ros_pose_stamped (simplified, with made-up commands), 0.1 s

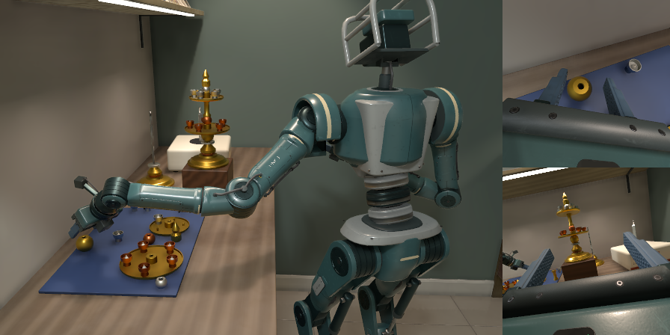R 305 74 212, 46 80 38, 87 -50 1, 110. L 108 859 69, 61 43 -67, 58 -81 1, 57. Base. Camera -1004 775 577, 90 -32 -31, -33 -94 0
right_pose: {position: {x: 0.3046, y: 0.0743, z: 0.2118}, orientation: {x: -0.482, y: -0.282, z: -0.719, w: 0.415}}
right_gripper: {position: 0.1100}
left_pose: {position: {x: 0.1080, y: 0.8588, z: 0.0692}, orientation: {x: -0.868, y: -0.281, z: -0.389, w: 0.123}}
left_gripper: {position: 0.0573}
base: {forward: 0.0000, left: 0.0000, turn_left: 0.000}

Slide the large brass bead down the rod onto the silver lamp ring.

right_pose: {position: {x: 0.3047, y: 0.0744, z: 0.2118}, orientation: {x: -0.482, y: -0.282, z: -0.719, w: 0.415}}
left_pose: {position: {x: 0.1043, y: 0.8616, z: 0.0606}, orientation: {x: -0.869, y: -0.285, z: -0.385, w: 0.125}}
